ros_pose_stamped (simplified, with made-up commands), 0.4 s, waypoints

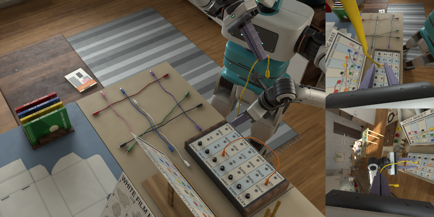R 436 154 586, 26 78 -57, -18 -54 -82, 2. L 488 149 321, 0 -46 -89, -100 5 -2, 34. Base. Camera 1320 452 1325, -53 -41 -75, -62 79 0
right_pose: {position: {x: 0.4358, y: 0.1539, z: 0.5862}, orientation: {x: -0.874, y: 0.142, z: -0.074, w: 0.458}}
right_gripper: {position: 0.0022}
left_pose: {position: {x: 0.4877, y: 0.1487, z: 0.3214}, orientation: {x: 0.666, y: -0.707, z: 0.172, w: 0.165}}
left_gripper: {position: 0.0339}
base: {forward: 0.0000, left: 0.0000, turn_left: 0.000}

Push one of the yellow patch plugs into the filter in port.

right_pose: {position: {x: 0.4356, y: 0.1538, z: 0.5864}, orientation: {x: -0.874, y: 0.142, z: -0.074, w: 0.458}}
right_gripper: {position: 0.0000}
left_pose: {position: {x: 0.4881, y: 0.1467, z: 0.3204}, orientation: {x: 0.666, y: -0.707, z: 0.172, w: 0.166}}
left_gripper: {position: 0.0000}
